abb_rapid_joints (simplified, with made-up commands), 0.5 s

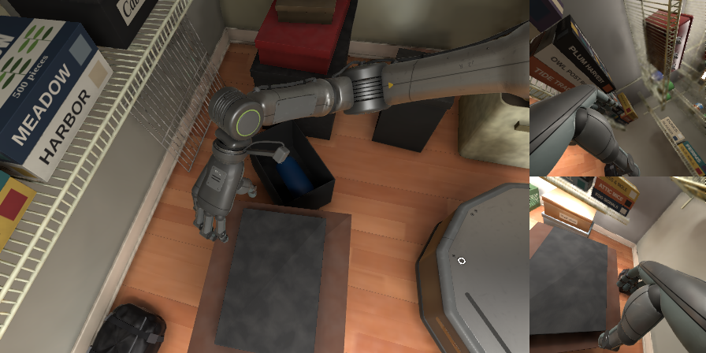R joints 27 44 93 60 -87 -18, 651 -438 476, -7 0 -100, 85 53 -6, 99, tips 18 -3 148, 25 114 149, 5 114 149, -15 115 144, -33 115 126. L joints -30 35 134 4 -3 123, 424 333 570, 62 -77 12, -78 -63 1, 114, tips 18 13 147, 25 -124 148, 5 -125 149, -15 -125 145, -33 -123 122. Torso joints 303. Camera 638 -150 1138, -10 -46 -88, -91 40 -10
T_ROB_R: MoveAbsJ [26.9,44.0,93.0,60.0,-86.6,-17.6], v10, fine, tool0;
T_ROB_R: g_MoveTo 98.8;
T_ROB_R: Set_thumb [17.6,-2.7,147.8];
T_ROB_R: Set_index [24.6,114.0,149.4];
T_ROB_R: Set_middle [4.9,113.8,148.9];
T_ROB_R: Set_ring [-14.8,114.6,144.3];
T_ROB_R: Set_little [-33.2,115.2,126.5];
T_ROB_L: MoveAbsJ [-30.4,34.8,134.1,3.9,-3.0,122.6], v10, fine, tool0;
T_ROB_L: g_MoveTo 114.2;
T_ROB_L: Set_thumb [17.9,12.6,147.0];
T_ROB_L: Set_index [25.1,-124.1,148.4];
T_ROB_L: Set_middle [4.7,-124.5,149.1];
T_ROB_L: Set_ring [-14.9,-125.3,144.7];
T_ROB_L: Set_little [-33.4,-123.0,122.4];
Set_torso [302.6];

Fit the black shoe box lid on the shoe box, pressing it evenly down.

T_ROB_R: MoveAbsJ [32.6,34.7,88.3,50.9,-90.5,-23.9], v150, fine, tool0;
T_ROB_R: g_MoveTo 98.7;
T_ROB_R: Set_thumb [18.1,-3.1,147.8];
T_ROB_R: Set_index [24.7,114.8,148.8];
T_ROB_R: Set_middle [4.9,114.1,149.1];
T_ROB_R: Set_ring [-14.8,115.5,144.8];
T_ROB_R: Set_little [-33.3,115.1,126.5];
T_ROB_L: MoveAbsJ [-30.5,34.8,134.1,3.7,-2.9,122.8], v10, fine, tool0;
